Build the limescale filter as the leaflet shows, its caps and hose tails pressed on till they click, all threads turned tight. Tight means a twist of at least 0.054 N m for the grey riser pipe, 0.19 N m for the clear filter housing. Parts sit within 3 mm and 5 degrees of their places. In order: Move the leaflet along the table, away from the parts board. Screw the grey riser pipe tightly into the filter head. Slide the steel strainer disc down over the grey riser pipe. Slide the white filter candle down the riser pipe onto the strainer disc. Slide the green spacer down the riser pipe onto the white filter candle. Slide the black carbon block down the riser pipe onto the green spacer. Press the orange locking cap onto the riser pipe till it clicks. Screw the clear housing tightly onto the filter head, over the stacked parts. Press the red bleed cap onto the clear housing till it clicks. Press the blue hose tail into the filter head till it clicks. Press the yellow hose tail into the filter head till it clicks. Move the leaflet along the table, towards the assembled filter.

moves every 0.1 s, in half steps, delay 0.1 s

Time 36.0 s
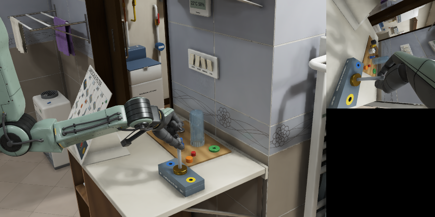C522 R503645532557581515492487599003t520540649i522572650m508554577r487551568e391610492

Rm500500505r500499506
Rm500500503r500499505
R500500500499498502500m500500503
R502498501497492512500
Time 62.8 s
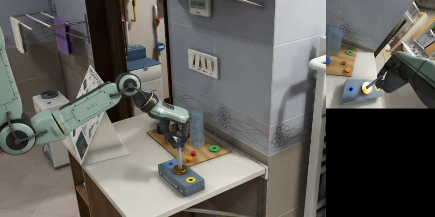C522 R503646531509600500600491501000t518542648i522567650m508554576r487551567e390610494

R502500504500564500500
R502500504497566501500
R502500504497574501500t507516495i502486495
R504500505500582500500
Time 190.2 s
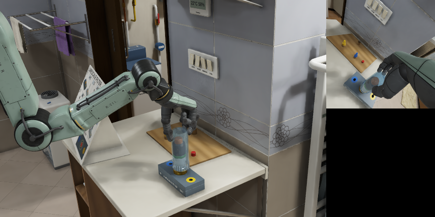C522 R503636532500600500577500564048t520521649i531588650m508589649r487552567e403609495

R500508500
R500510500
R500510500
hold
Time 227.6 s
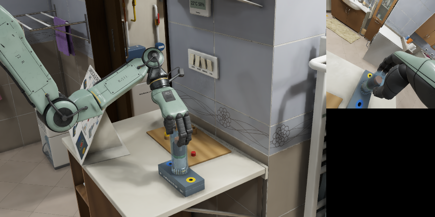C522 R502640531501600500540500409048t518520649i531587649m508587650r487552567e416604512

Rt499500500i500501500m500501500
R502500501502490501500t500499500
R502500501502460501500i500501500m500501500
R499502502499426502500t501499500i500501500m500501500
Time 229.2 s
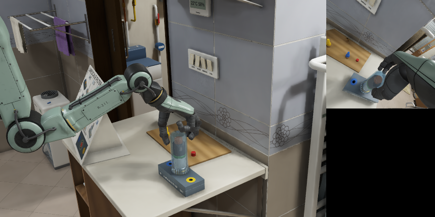C522 R502640532500600500589500546062t519515649i531596650m508597650r487549580e398609495

R500502500500432500500
R500500500501428503500
R501500498501424503500
R501500498500418500500
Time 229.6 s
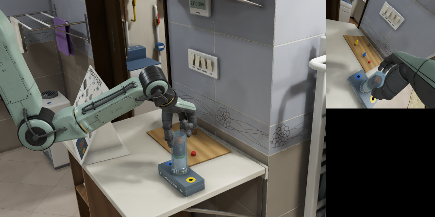C522 R502640532500600500554500584062t519515649i531596650m508597650r487549580e408608495

R500500500499414502500
R500500500499408502500
R500500500499410502500
R499498502501442503500
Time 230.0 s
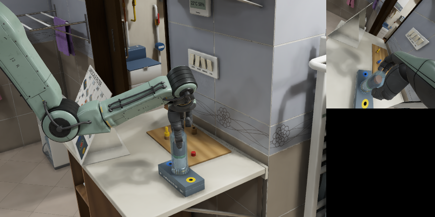C522 R502640532501600500501500600062t519515649i531596650m508597650r487549580e426602495

R499498502501478503500
R497500501499496502500
hold
hold
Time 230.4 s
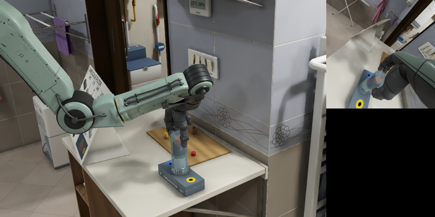C522 R502640532500600501465499594062t519515649i531596650m508597650r487549580e434598497

hold
Rt500503500i500497500m500497500
R500500500500502500500t500505500i500495500m500495500
R498500499500504500500i500495500
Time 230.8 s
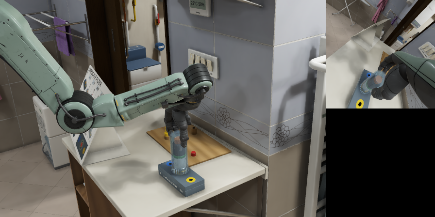C522 R502640532500600501466499594062t519515649i531596650m508597650r487549580e434598497

Rt500504500i500495500m500495500
R500500500500504500500t500499500i500495500m500495500
Ri500495500m500495500
R500500500500502500500i500501500m500499500
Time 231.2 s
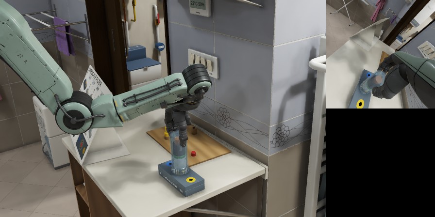C522 R502640532500600501468499595052t519519649i531590650m508590650r487549580e433599497

R500500500500508500500t501508499i499498499m500498499r500500499
R501500498500540500500t501515498i499494499m500495498r500500496
R501500498500572500500t502520497i499491499m500492498
R500500500500586500500t502518497i499491499r500500496
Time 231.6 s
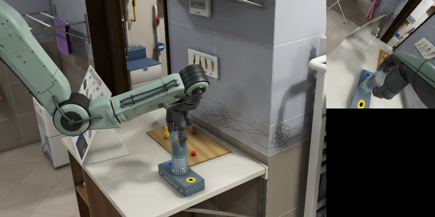C522 R503640532500600500481500598050t519520649i531589650m508588649r487549578e429600496

R500500500500588500500t501518497i499489498m499491498r500500497
R499500502498584499500r500500497
R499500502498578499500t502518497r500500497
R500500500501574498500i499491499m500492498r500501497
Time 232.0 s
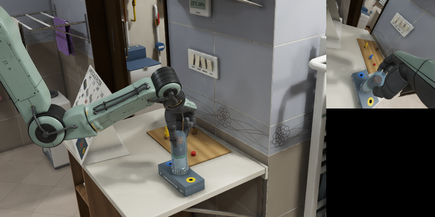C522 R503640532499600500545500589048t518521649i531589650m508588649r487549573e412607495

R500500500501570498500
R500500500498568499500r500501497
R501500503498566499500
R501500503498564499500
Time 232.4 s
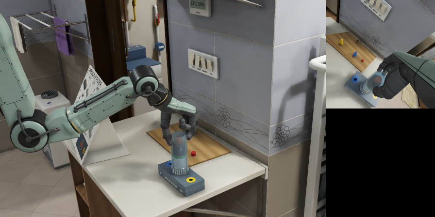C522 R503641532500600501585500553048t518521649i531589650m508588649r487550570e400609495

R500500500500562500500r500501498
R502500501500562500500
R501500503497564501500
R501500503497566501500
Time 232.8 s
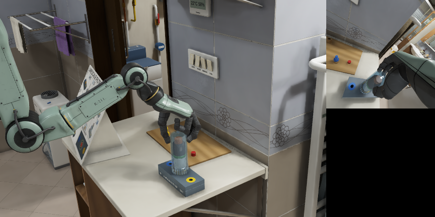C522 R503641532500600501600500508048t518520649i531588650m508587649r487551567e396610496

R502500501499566502500
R502500501499570502500
R502500501499574502500
R502500501499578502500
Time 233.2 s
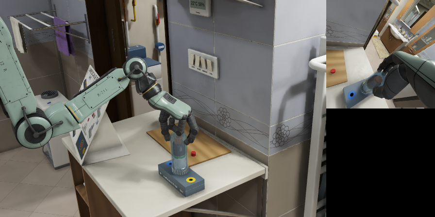C522 R502641531500600501593500464048t518520649i531588650m508587649r487551567e401609500

R502500501499584502500
R502500501499584502500t504519497r500501500
R503500502498558503500
hold
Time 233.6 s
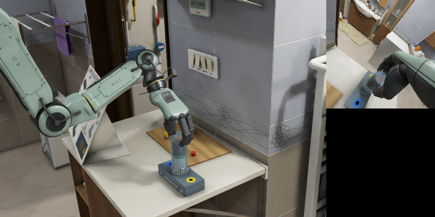C522 R502641531501600501550500413048t517520648i531588650m508587649r487551567e413605510

hold
hold
Rt504516498i499492499m500494499
Rt502507499i499497499m500497499
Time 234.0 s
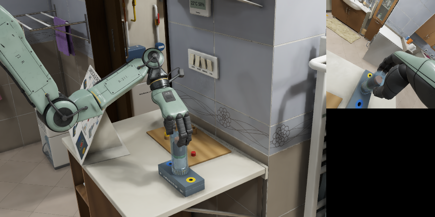C522 R502641531501600500541500409048t518520649i531588650m508587649r487552567e416604512

R502500501502496501500t499500500i500501500m500501500
R502500501502490501500t500499500
R502500501500460500500i500501500m500501500
R502500501499426502500t500499500i500501500m500501500
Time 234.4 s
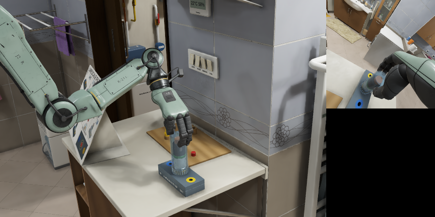C522 R502641532501600501544500410052t517518649i531589650m508589650r487552567e415604511

R497500501500416500500t500498500i500503500m500502500
R496500499500418500500t500495500i500507500m500507500r500499502
R498500499500422500500t501496500r500497507
R500500500501428498500t501499500r500497508
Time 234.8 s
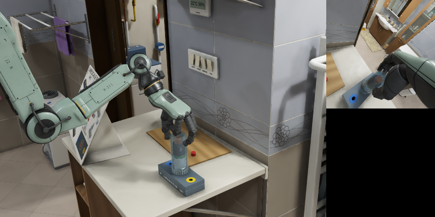C522 R502641532500600500586500448057t518516649i531593650m508592650r487552568e403608502

R500502500501432498500t501501500r500498508
R500502500500432500500r500500506
R500500500500434500500t501501500r500500504
R500500500501436498500
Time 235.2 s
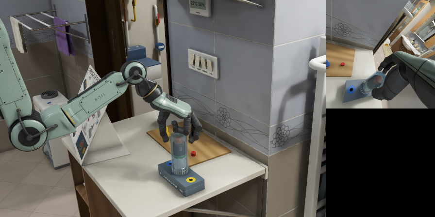C522 R503641532500600500600500493063t519515649i531597650m508597650r487548577e397610497

R500500500503436499500
R500502500502436501500
R500500500500436500500
R500500500500436500500
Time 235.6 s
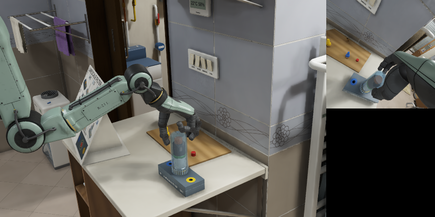C522 R502641532500600500589500546062t519515649i531597650m508597650r487548579e398609495

R500500500500432500500
R500500500499428502500
R500500500501424503500
R500500500501418503500
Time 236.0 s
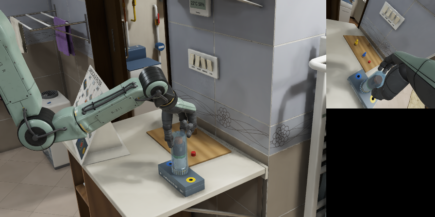C522 R502641532501600500554500584062t519515649i531597650m508597650r487549579e408608495

R500500500499414502500
R502500501499408502500
R502500501499410502500
R500498500501440503500
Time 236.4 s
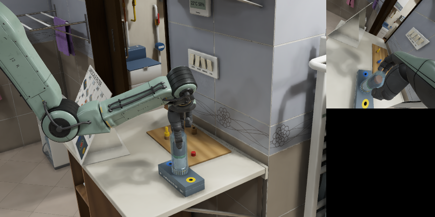C522 R502641532501600500492500600062t519515649i531597650m508597650r487549579e426602495

hold
hold
hold
hold
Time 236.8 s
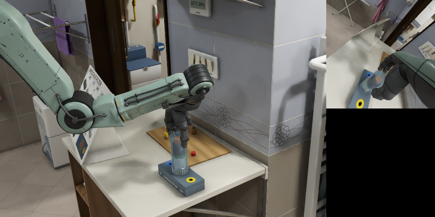C522 R502641532500600501466499594062t519515649i531597650m508597650r487549579e434598497

hold
Rt500503500i500497500m501497500
R500500500500502500500t500505500i500495500m501495500
Rt500505500i500495500
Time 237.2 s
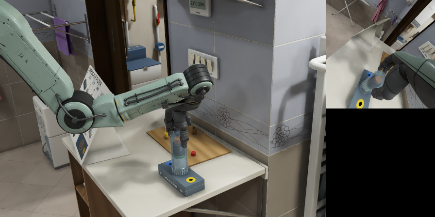C522 R502641532500600500466500594061t519516649i531596650m508596650r487549579e434598497

R498500499500504500500t500504500i500495500m500495500
Rt500499500i500495500m500495500
R500500500500502500500i500495500m500499500
R500500500500502500500t501506499i499498499m500498499
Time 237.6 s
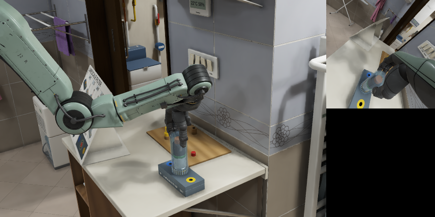C522 R502641532500600500468500595052t519519649i531590650m509591650r487549579e433599497

R500500500500510500500t501514499i499495499m499495499r500500497
R500500500500540500500t502519497i499492498m499492498r500500496
R500500500500572500500
R500500500500586500500t501518497i499490499m500491498r500500497
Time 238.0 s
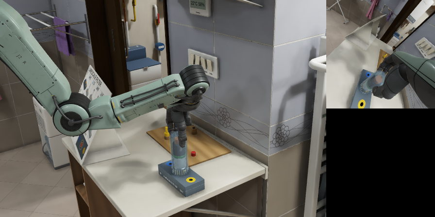C522 R502641532500600500475500597050t519520649i531589650m508590650r487549578e429600496

R499500502498588499500r500500497
R502500501499584497500r500500497
R502500501501578498500t502518497r500501497
R500500500500574500500t502519497r500501497
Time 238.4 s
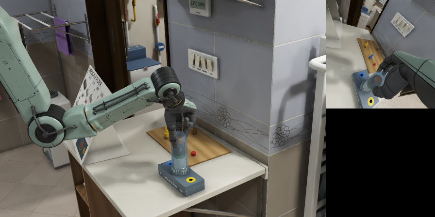C522 R502641532500600500545500589049t518521649i531588650m508589649r487549573e412607495

R500502500498570499500
R502502501498568499500r500501497
R502500501498566499500
R502500501500564500500
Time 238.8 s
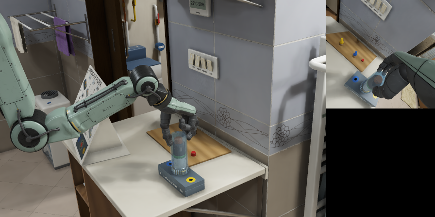C522 R502641532500600500585500553049t519521649i531588650m508589650r487550570e400609495

R502502501500562500500r499502499
R502500501500562500500
R502500501498564499500
R502502501498566499500
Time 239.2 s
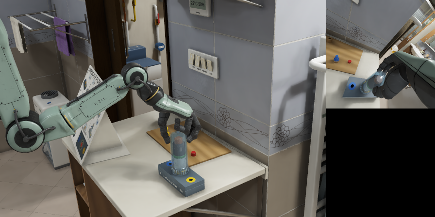C522 R503641532500600501599500514049t518520649i531588650m508588650r486552568e396610496

R502502501499566502500
R502502501501570503500
R502502501499576502500
R502502501499578502500
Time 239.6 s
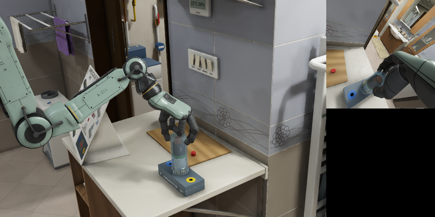C522 R502641532501600501591500458049t518520649i531588650m508589650r486552568e401609500

R502502501499582502500
R502502501499584502500
R502500501499558504500
R502500501499524504500
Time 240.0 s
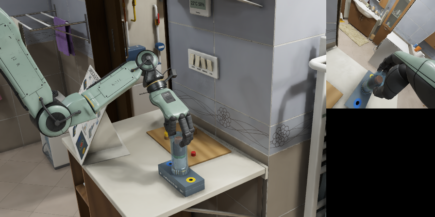C522 R502641532502600500550499413049t517521649i531588650m508589650r486552568e413605510

Rt506519497
R500500500
Rt505516497i499493498m500493498
Rt501507499i500497499m500497499
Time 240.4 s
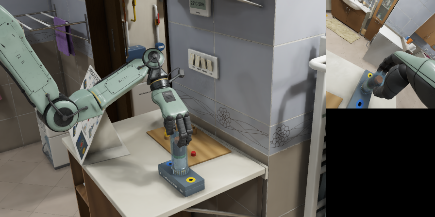C522 R502641532501600500541500409049t518520649i531588650m508589650r486552568e416604512

R502500501502498501500t498500500i500499500m500501500
R502500501502496501500t499500500i500501500
R502500501501494503500t499500500m500501500
R500502500499466502500t500499500i500501500m500501500
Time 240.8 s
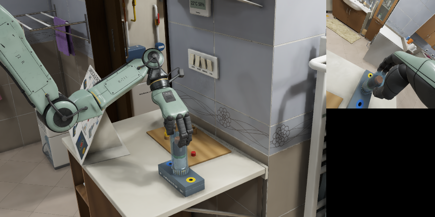C522 R503641532501600500542500409052t517519649i531589650m508590650r486552568e415604512

R500502500500432500500t500498500i500502500m500502500
R497500498500418500500t501495500i500507500m500506500r500499502
R497498498500418500500t502496500r501497507
R498500499500420500500t502498500r501497508
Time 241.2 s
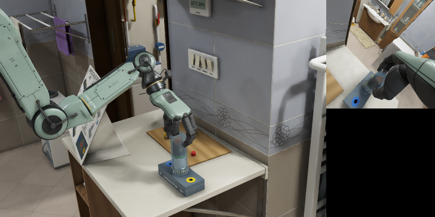C522 R503641532500600500569500428055t517517649i531591650m508592650r486552568e407607505

R499502502500426500500t502501500r500498508
R499502502501430498500r500499505
R500502500501432498500r500500503
R498500499502434501500r500500502
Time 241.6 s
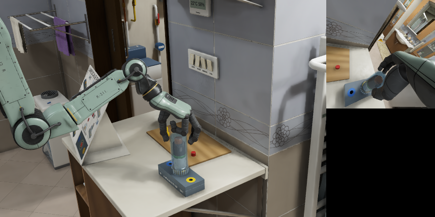C522 R503641532500600500599500484062t519515649i531596650m508597650r486549578e398609498

R498500499502436501500
R500500500501436498500
R500502500501436498500
R500500500502436501500
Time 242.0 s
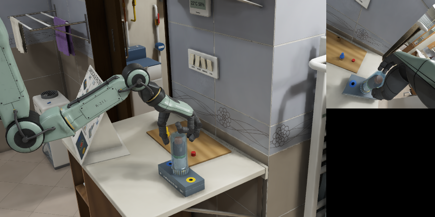C522 R502641532500600500594500533062t519515649i531596650m508597650r486549580e396610495

R500500500502436501500
R500500500500432500500
R500500500500428500500
R500500500499424502500
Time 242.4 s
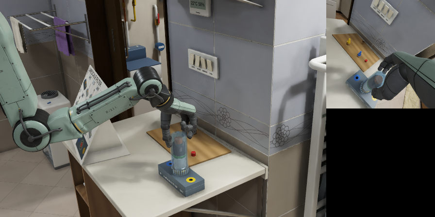C522 R502641532501600500567499574062t519515649i531596650m508597650r486549580e404609495

R500502500499420502500
R500500500501416503500
R501500498501410503500
R500500500499406502500
